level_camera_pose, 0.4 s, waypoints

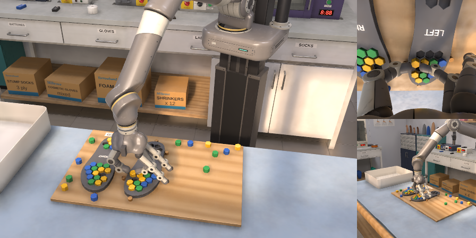R -141 818 890, 5 100 -1, 99 -5 -16, 16, tips 0 -23 158, 30 116 164, 0 17 160, -30 114 166. Base. Camera 862, 1 56 83, 100 -1 0
R465704473505600499599495484016t500500500i500500500m500500500r500500500 B500500500

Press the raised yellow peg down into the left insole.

R469703472509600499598491484021t500499500i500507494m500504500r500508494
